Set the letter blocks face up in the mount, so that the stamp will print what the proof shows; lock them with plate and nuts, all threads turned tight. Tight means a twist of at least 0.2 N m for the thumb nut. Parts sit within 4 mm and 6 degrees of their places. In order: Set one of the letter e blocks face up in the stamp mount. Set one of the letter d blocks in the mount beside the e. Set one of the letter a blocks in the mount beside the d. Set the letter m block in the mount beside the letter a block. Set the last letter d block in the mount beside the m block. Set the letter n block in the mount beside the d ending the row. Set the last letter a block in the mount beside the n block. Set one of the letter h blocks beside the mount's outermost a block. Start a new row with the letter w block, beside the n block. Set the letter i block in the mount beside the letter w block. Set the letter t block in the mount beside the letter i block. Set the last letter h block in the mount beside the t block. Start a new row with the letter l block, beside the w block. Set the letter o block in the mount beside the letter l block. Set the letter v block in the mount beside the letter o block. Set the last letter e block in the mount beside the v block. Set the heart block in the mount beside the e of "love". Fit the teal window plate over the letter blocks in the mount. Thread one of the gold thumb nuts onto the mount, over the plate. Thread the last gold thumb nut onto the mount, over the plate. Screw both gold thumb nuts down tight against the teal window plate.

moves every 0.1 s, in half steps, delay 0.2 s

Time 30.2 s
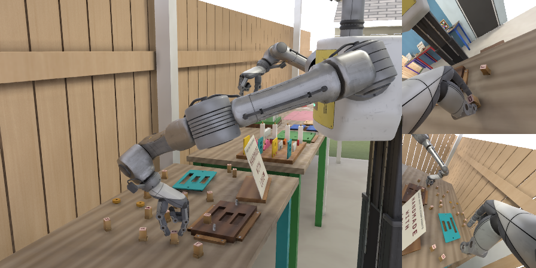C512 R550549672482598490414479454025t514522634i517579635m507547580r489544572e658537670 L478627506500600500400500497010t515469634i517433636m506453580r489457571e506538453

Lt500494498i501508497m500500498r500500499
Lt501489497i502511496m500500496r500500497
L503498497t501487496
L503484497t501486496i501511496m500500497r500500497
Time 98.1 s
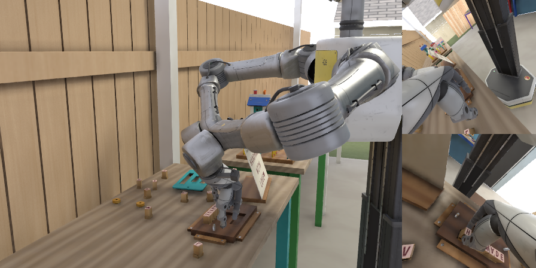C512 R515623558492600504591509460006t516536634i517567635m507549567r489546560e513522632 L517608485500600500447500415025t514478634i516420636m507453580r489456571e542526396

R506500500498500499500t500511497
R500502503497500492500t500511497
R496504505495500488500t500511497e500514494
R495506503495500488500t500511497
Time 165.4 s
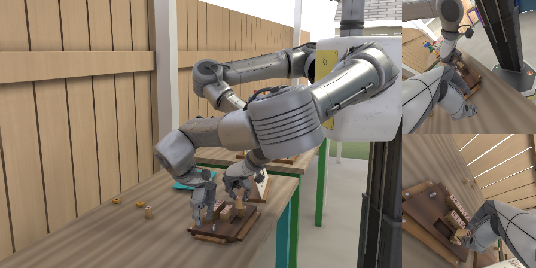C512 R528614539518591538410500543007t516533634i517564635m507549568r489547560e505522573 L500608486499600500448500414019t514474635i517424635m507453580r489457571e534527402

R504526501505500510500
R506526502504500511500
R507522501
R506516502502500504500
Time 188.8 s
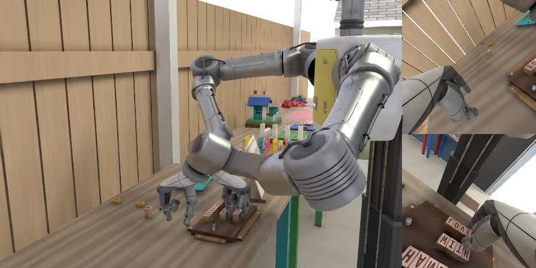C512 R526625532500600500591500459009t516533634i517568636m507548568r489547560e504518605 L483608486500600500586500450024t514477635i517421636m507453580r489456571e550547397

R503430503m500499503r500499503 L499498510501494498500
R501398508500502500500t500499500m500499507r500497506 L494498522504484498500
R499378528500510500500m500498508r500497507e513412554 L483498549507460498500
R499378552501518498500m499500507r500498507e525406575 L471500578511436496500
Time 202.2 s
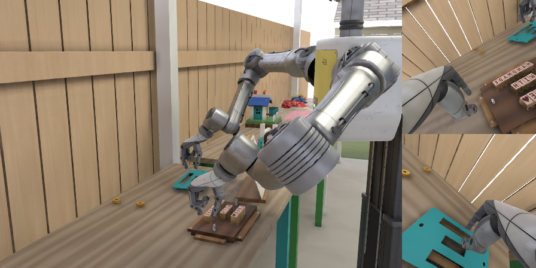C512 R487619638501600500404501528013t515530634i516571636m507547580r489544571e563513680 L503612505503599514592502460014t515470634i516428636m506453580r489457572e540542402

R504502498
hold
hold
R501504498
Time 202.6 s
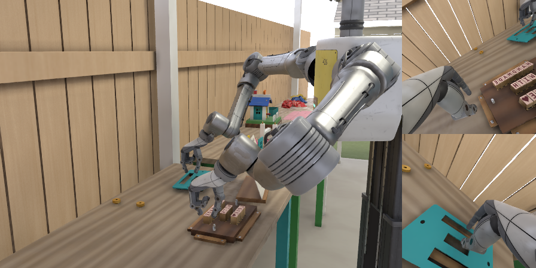C512 R487622638500600500404500527013t515530634i516571636m507547580r489544571e562517680 L503612505503599514592502460014t515470634i516428636m506453580r489457572e540542402

R501514498
R501528498
R503538497
R503534497
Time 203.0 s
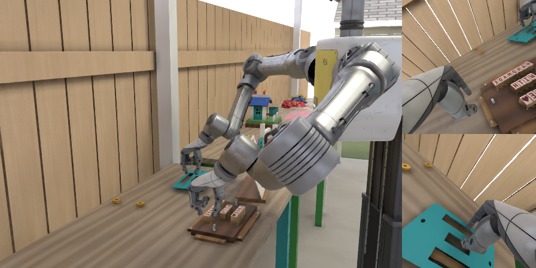C512 R487624638500600500404500527013t515530634i516571636m507547580r489544571e562518680 L503612505503599514592502460014t515470634i516428636m506453580r489457572e540542402

R501522498
R501508498
hold
Ri500500499
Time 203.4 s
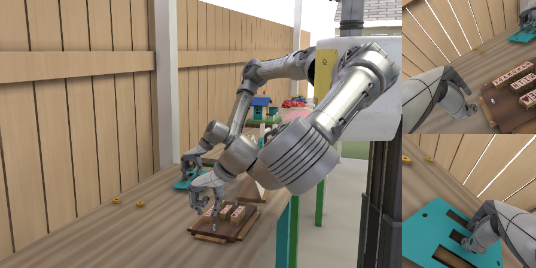C512 R487631638500600500404500527012t515531634i516571636m507547580r489544571e561523679 L503612505503599514592502460014t515470634i516428636m506453580r489457572e540542402

hold
Rt500501500i500497500 Lt500501500
Rt501504500i500497500
Ri500496500 Li500500499
Rt500504500i500495500
Rt500503500
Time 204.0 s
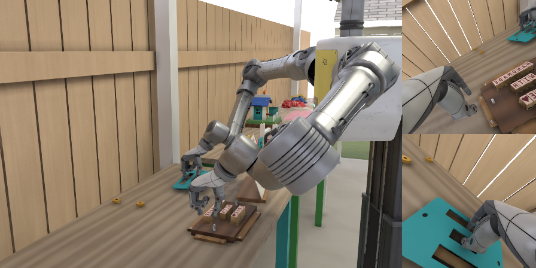C512 R487631638500600500404500527010t516532634i517569635m507547580r489544571e561523678 L503612505503599514592502460014t515471634i516428636m506453580r489457572e540542402

Rt500499500i500499500 Li500499500
Rt500507498i501492497m500500499r500500499
Rt501516495i502485494m500500496r500500497
R501496498t502521492i503481492 L500498497
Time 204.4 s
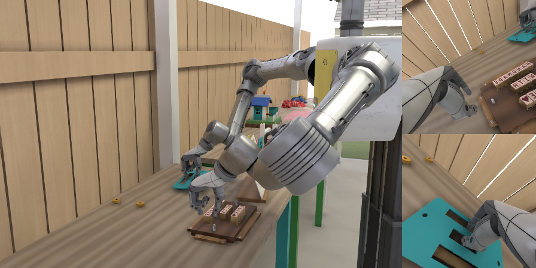C512 R487631638500600500404500527006t516534634i517565635m507548580r489544571e561523678 L503612505503599514592502460015t515471634i517428635m506453580r489457572e540542402

R501484498t502521493i503482493m500500497r500500497 L494490492499502502500
R501464498t502521493m500500497r500500497e502472504 L485482481496504502500
R501426498t502520493m500500497r500500497e506446508 L462480461493508502500e489444491
R503398497t502521493m500500497r500501497e516428512 L438484440487510502500
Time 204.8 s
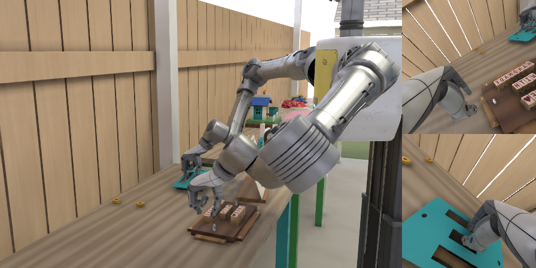C512 R487629638500600500404500528004t516535634i517564635m507548576r489544567e561523679 L501611504503599513591503459015t515471634i517427635m506453580r489457572e540542402

R503398497t502520493m500500497r500501497e520432510 L425490428485512505500
R502420494t502520493m500500497r500501497e514450505 L428494431485512505500
R502452486t502520493m500500497r500501497 L449496449490510505500
R505480470500498500500t502521493m500500497 L471496472495506503500
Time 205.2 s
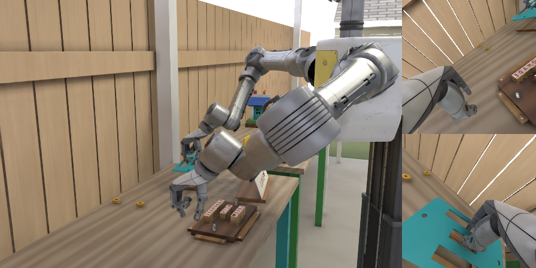C512 R487609637500600500404500528004t516536634i517564635m507548571r489545563e565508681 L487608490501600502587500451015t515471634i517427635m506453580r489457572e539527398

R509496439500496500500t502521493m500501497r500501499 L489500488
R513498410500494500500t502520493r500501499
R514498387500492500500t502520493e434530472
R516498379500490500500t501520493e428534463
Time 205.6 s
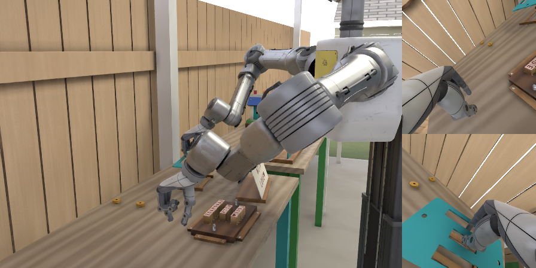C512 R488607626500600500403500525005t516536634i517564635m507549568r489546560e561510679 L482608486500600500586500449015t515471634i517427635m506453580r489457572e539524398

R515498374500490500500t501520493e422538455
R516500376498492499500t501520493e420540448
R516498376498492499500t501520493 L503498500
R516498376500490500500t501520493
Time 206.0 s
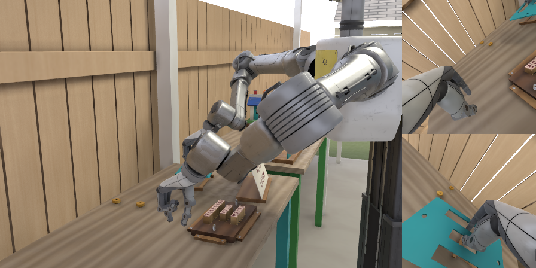C512 R491607604500600500402500520005t516536634i517564635m507549568r489546560e550515674 L482608486500600500586500449015t515471634i517427635m506453580r489457572e539524398

R516498376500490500500t501520493e420546421
R518498377500492500500t501520493e419536413
R518498377500492500500t501520493e425536407
R516498379500490500500t501520493e431536397
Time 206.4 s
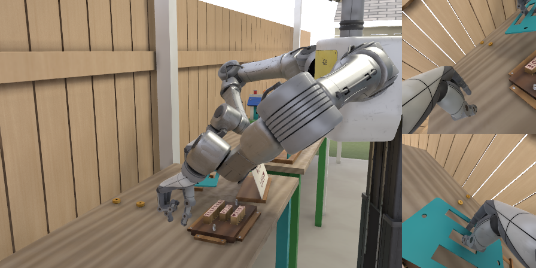C512 R494607575500600500401500513005t516536634i517564635m507549568r489546560e529526655 L483608486500600500586500449015t515471634i517427635m506453580r489457572e539524398

R515498377498490499500t501520493e438534395
R515498380498492499500t501520493e445528393
R516510391500492500500t501520493e458534399
R514518408499492502500t501520493e473534412
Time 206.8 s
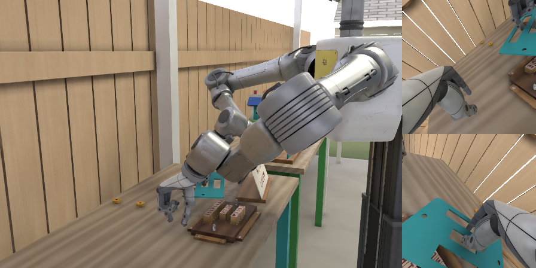C512 R497607553500600500400500507005t516536634i517564635m507549568r489546560e519532639 L482608486500600500586500449015t515471634i517427635m506453580r489457572e539524398

R510522440t501520493e486528443
R507518471t501520492
R504510493t501520492
Rt501520493
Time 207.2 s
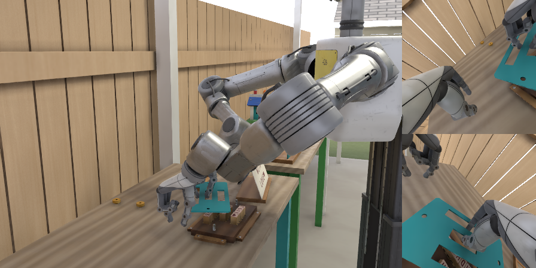C512 R499611536500600500400500503005t516536634i517564635m507549568r489546560e512538621 L482608485500600500586500449015t515471634i517427635m506453580r489456572e539524398

Rt501520493
Rt501520493
Rt501520493
Rt501520493
R502500504t501520493 L503498503
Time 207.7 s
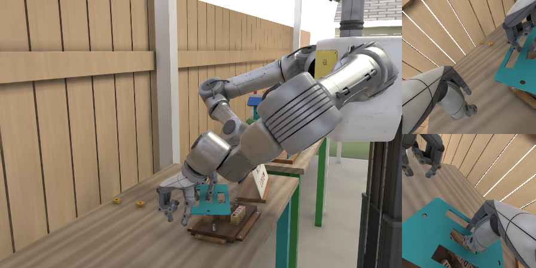C512 R499612535500600500400500503005t516536634i517564635m507549568r489546560e512540620 L483608486500600500586500449015t515471634i517427635m506453580r489457572e539524398

R500500506t501520493 L505498504
Rt501520493
Rt501520493
Rt501520493
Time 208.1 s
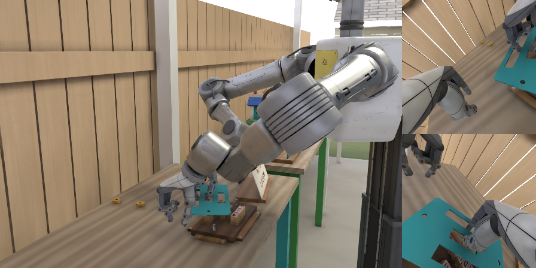C512 R499612536500600500400500503005t516536634i517564635m507549568r489546560e513540621 L483608486500600500586500449015t515471634i517427635m506453580r489457572e539524398

Rt501520493
Rt501520493 B499503496
Rt501520493 B498510484
Rt501520493 B496521467
Rt501520493 B494532451
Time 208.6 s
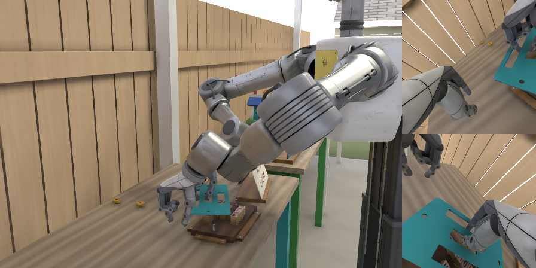C512 R499612536500600500400500503005t516536634i517564635m507549568r489546560e513540621 L483608486500600500586500449015t515471634i517427635m506453580r489457572e538524398

Rt501520493 L503498497 B492541439
R504496495t501520493 B492546432
Rt501520493 B492548429
Rt501520493 B492546431
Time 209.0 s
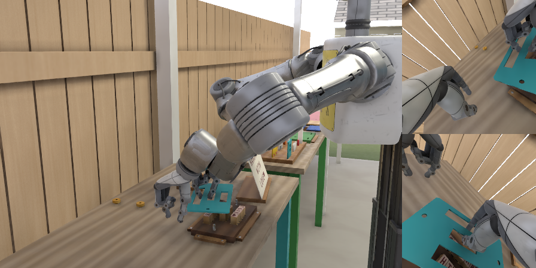C512 R502612540500600499401500516005t516536634i517564635m507549568r489546560e527540622 L480608492500600500579500438015t515471634i517427635m506453580r489457572e524524397

R500500503501500498500t501520493 B493540438
Rt501520493 B494532450
Rt501520493 B496522465
Rt501520493 B498511483
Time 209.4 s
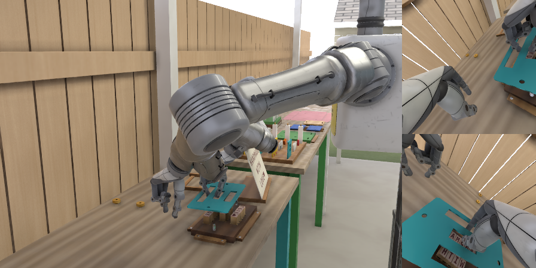C512 R508612543500600500406500535005t516536634i517564635m507549568r489546560e548540619 L477608501500600500565500424015t515471634i517427635m506453580r489457572e501524400

Rt501520493
Rt501520493
Rt501520493
Rt501520493
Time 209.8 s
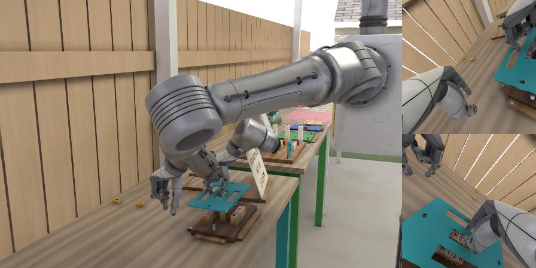C512 R510612545501600500409501541005t516536634i517564635m507549568r489546560e555540618 L476608505500600500560500420015t515471634i517427635m506453580r489457572e494524402

Rt501520493
Rt501520493
Rt501520493
Rt501520493
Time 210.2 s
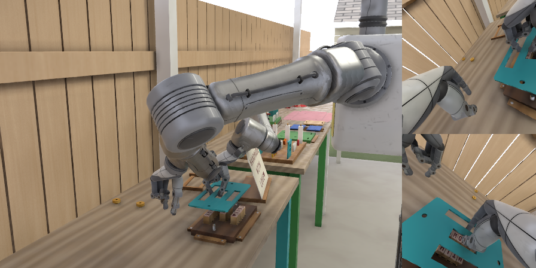C512 R510612544501600500409501541005t516536634i517564635m507549568r489546560e554540617 L476608504500600500560500420015t515471634i517427635m506453580r489457572e494524402

Rt501520493
Rt501520493
R503502500t501520493
R503510500t501520493
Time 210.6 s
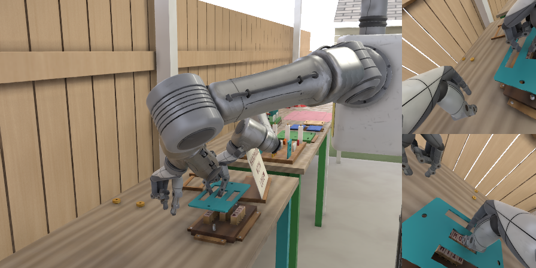C512 R510612545501600500409501541005t516536634i517564635m507549568r489546560e554540617 L476608505500600500560500420015t515471634i517427635m506453580r489457572e494524402

R502524501499500502500t501520493
R499540502497500500500t501520493
R499546502497500500500t501520493
R500538500t501521493e507520498
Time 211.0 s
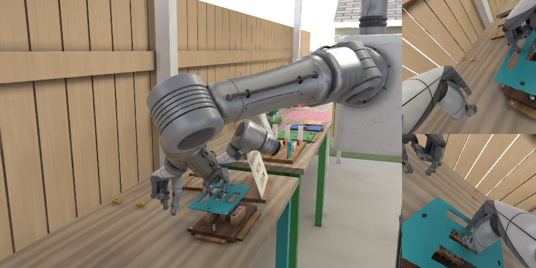C512 R510614544500600500409500541005t516536634i517564635m507549568r489546560e555541617 L476608504500600500560500420015t515471634i517427635m506453580r489457572e494524402

R503524500t501521493e503512497
R503508500499502502500t501521493e501504498
Rt501520493
Rt501520493
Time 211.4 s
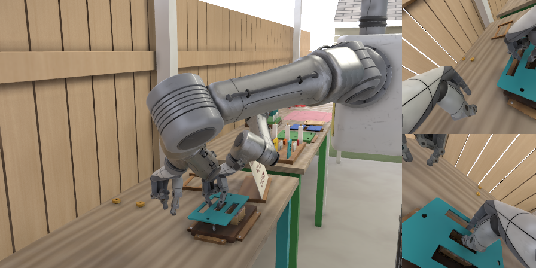C512 R509623544500600499409501541005t516536634i517564635m507549568r489546560e556546616 L476608504500600500560500420015t515471634i517427635m506453580r489457572e494524402

Rt501520492
Rt501513496i502489496
Rt500502500i500498500
Rt500499500i500501500
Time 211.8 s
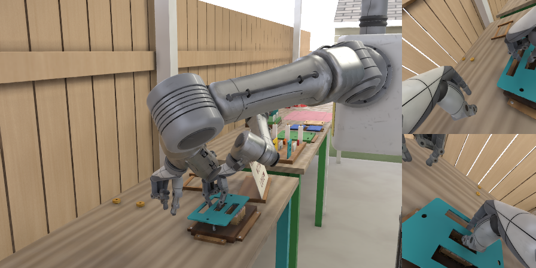C512 R509622544500600498409501541005t516536634i517564635m507549568r489546560e556546616 L476608504500600500560500420015t515471634i517427635m506453580r489457572e494524402

hold
Rt500499500
Ri500501500
R504492501t500497500i500504500
R504478501t499495500i499506500m500501503r500498504
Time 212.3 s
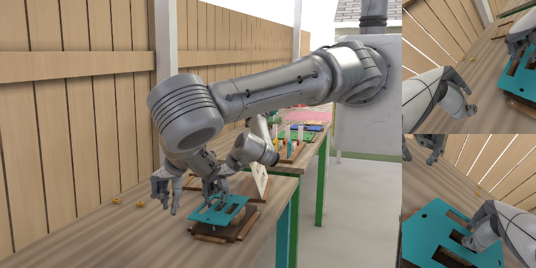C512 R509623544500600498409501541008t516533634i517566635m507549568r489546560e556546616 L476608504500600500560500420015t515471634i517427635m506453580r489457572e494524402

R503464503m500498507r500497507 L507498501500498500500
R503452505t500498500m500496507r500497507 L513498503501494498500
R511454515503498500500m500499507r500499506e500464521 L530502508503482497500
R525470538r500500504e516468533 L562512514508464494500
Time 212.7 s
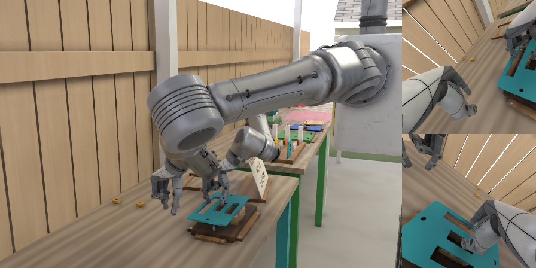C512 R509618544500600498409501541015t515529634i516572635m507548573r489544565e556545617 L476608505500600500561500421015t515471634i517427635m506453580r489457572e494524402

R542490564506500500500m500501504r500501503e536476547 L586528520512448492500
R558500588508500499500e559480563 L596550521514442493500
R567510599511500499500r500500501e569480566 L586558520512448495500
R563526595510500498500m499500501e573490559 L560548513508464497500
